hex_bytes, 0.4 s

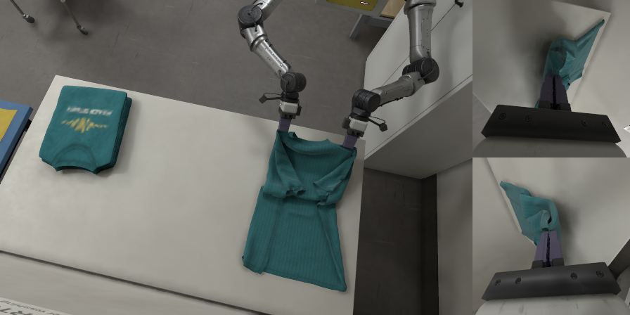R 221 1034 495, -12 66 -74, 4 75 67, 2. L 470 1037 430, -20 67 -72, -24 -74 -63, 2. Base. Camera 1138, 3 94 34, 100 -3 0

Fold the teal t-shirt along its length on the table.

800800800800800800FF5800800800800800800FFF53F7E7800
